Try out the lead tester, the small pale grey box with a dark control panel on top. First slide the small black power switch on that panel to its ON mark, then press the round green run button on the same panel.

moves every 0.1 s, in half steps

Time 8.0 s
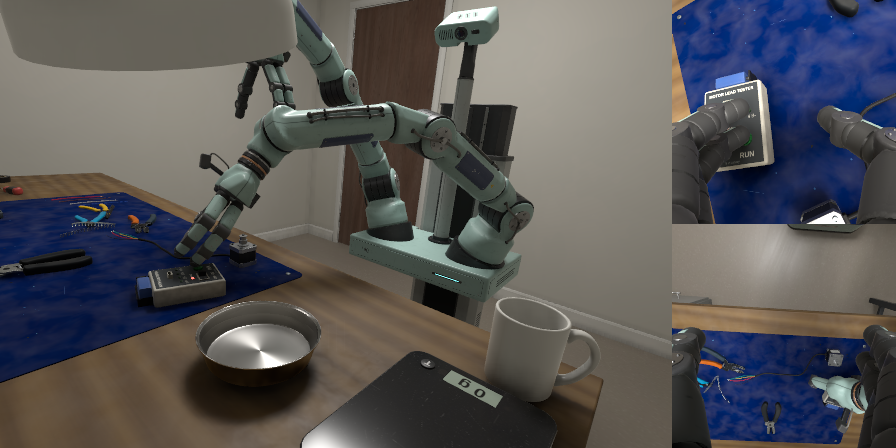C515 R453497487500600500575500434152t500408677i515590678m485590678e499475546 L436559409449576459456518588069t500546676i515456678m485452678e554502472

L503492499t500506500i500493500m500500501
L510466498t500509500i500490500m500495500
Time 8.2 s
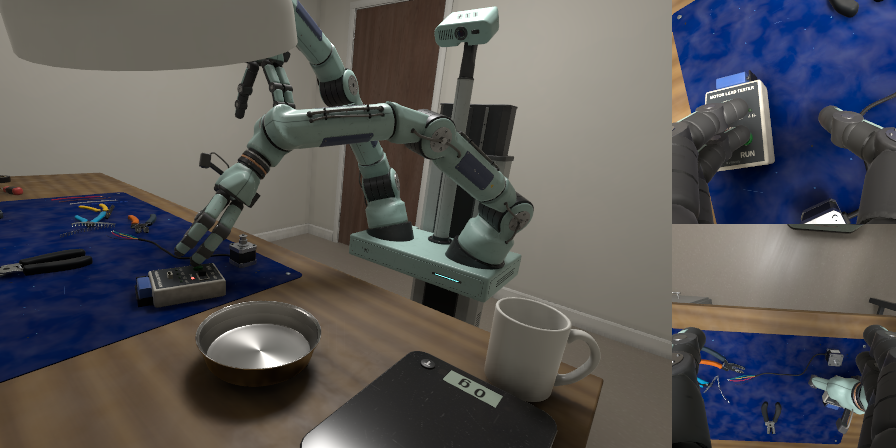C515 R452497487500600500575500434152t500408677i515590678m485590678e499475546 L436558409449576460456518588073t500548676i515454678m485452678e554502472

L525436495t500511500i500489500m500490500
L540416491t500511500i500489500m500487500
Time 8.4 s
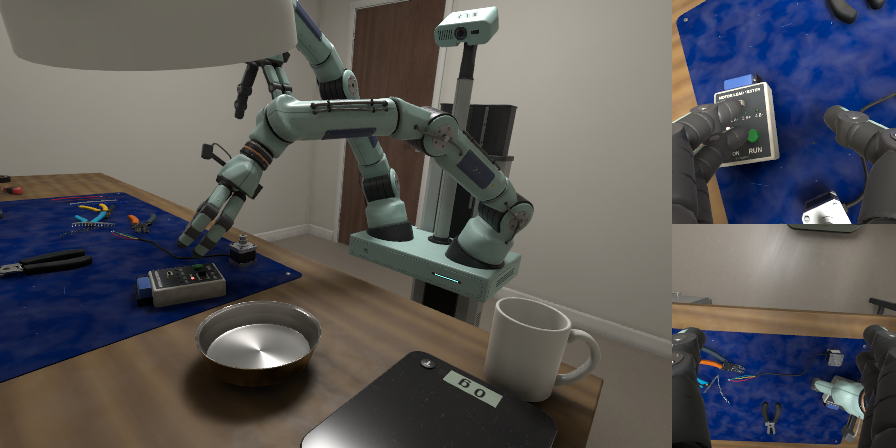C515 R452497487500600500575500434152t500408677i515590678m485590678e499475546 L439552409449576460456517588084t500554676i515447678m485449678e556499472

L553420488m500491500
L561438486
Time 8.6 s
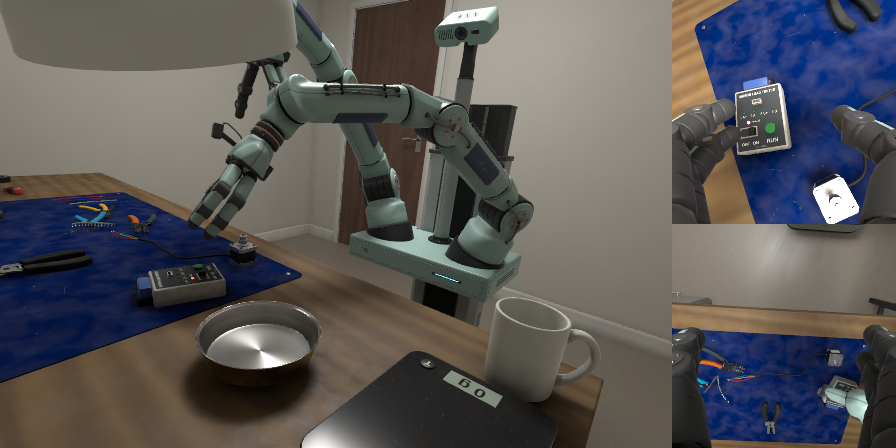C515 R453497487500600500575500434152t500408677i515590678m485590678e499475546 L443545408449576460456516588095t500559676i515442678m485442679e561493471

L556454486
L545468491
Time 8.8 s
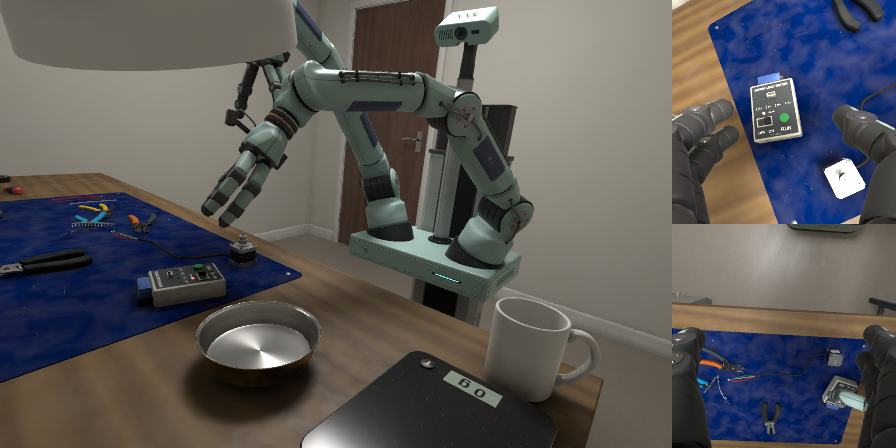C515 R453497487500600500575500434152t500408677i515590678m485590678e499475546 L449539406449576460456516588099t500561676i515440678m485440678e567487471

L522486496
L508496497
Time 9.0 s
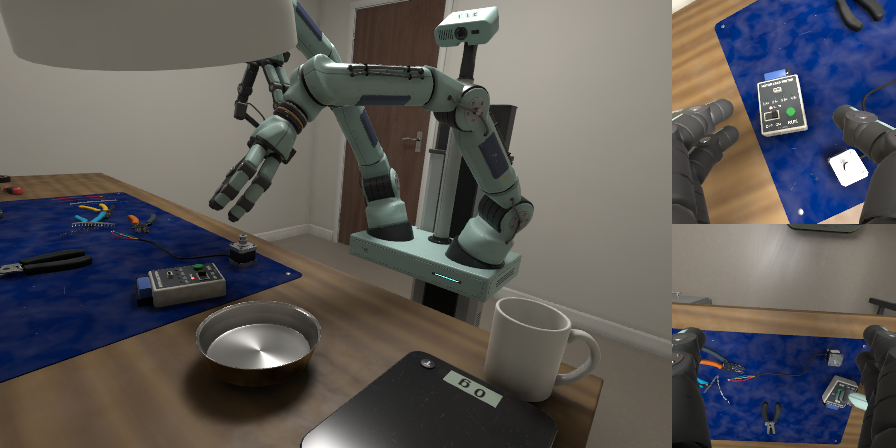C515 R453497487500600500575500434152t500408677i515590678m485590678e499475546 L453536406448576461456516588099t500561676i515440678m485440678e570485471

hold
hold
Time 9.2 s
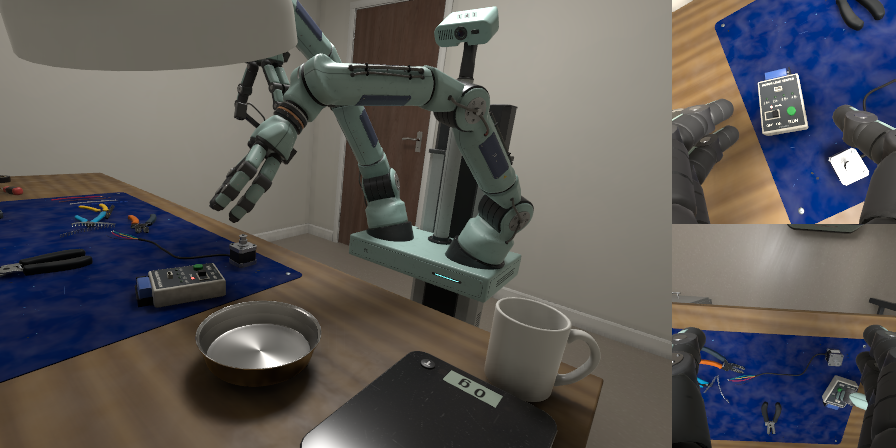C515 R452497487500600500575500434152t500408677i515590678m485590678e499475546 L453536405449576461456516589099t500561676i515440678m485440678e570485470

hold
hold
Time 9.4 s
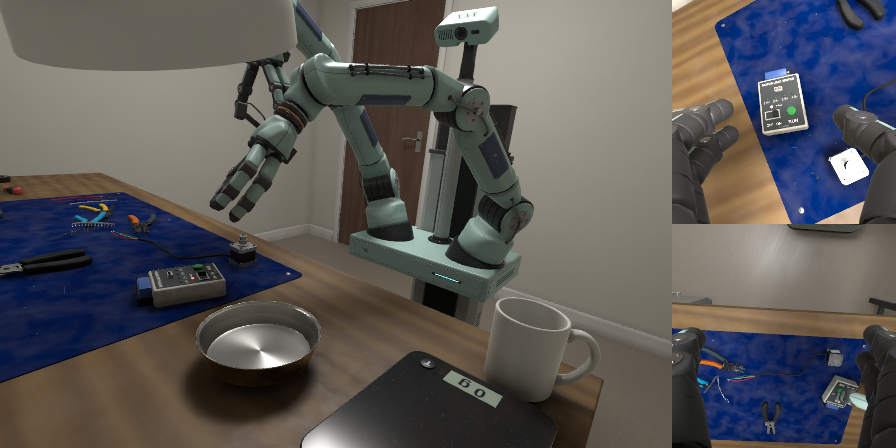C515 R453497487500600500575500434152t500408677i515590678m485590678e499475546 L454536405449576461456516588099t500561676i515440678m485440678e570485471

hold
hold
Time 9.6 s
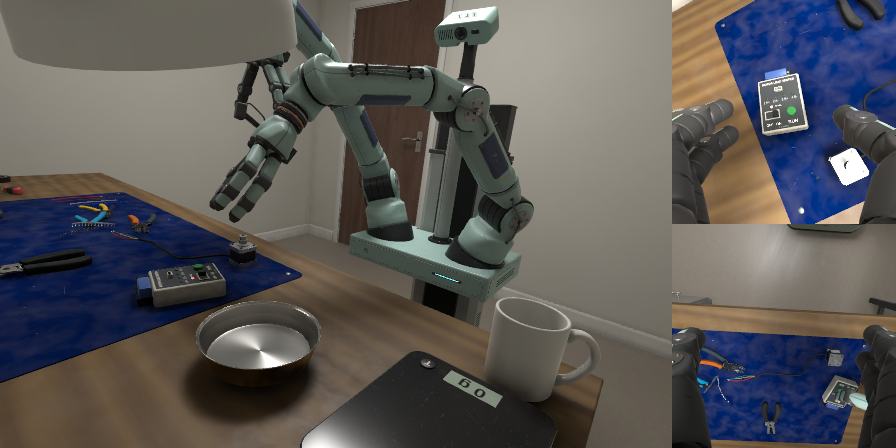C515 R453497487500600500575500434152t500408677i515590678m485590678e499475546 L453536405449576461456516588099t500561676i515440678m485440678e570485471

hold
hold
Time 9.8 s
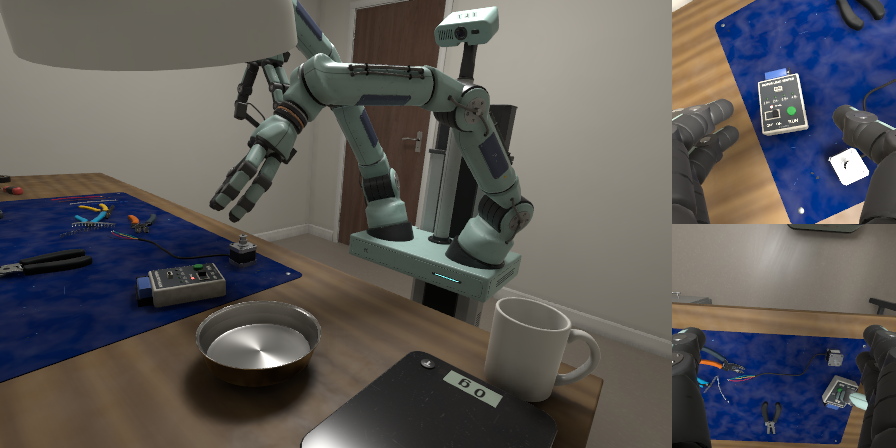C515 R453497487500600500575500434152t500408677i515590678m485590678e499475546 L453536405449576461456516588099t500561676i515440678m485440678e570485471

done
